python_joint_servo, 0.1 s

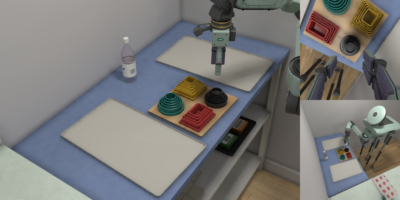R joints 75 108 -56 126 -54 104 33, 530 -28 168, 0 0 -100, 48 -88 0, 54. Torso joints 547. Base. Camera 49 944 883, 49 -61 -62, -81 -59 -6
arm.servo_j([1.313, 1.885, -0.972, 2.206, -0.947, 1.815, 0.573])
arm.gripper.move(0.054)
torso.move(0.547)
base.move(0.000, 0.000, 0.000)

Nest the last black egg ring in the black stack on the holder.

arm.servo_j([1.311, 1.888, -0.970, 2.201, -0.943, 1.820, 0.572])
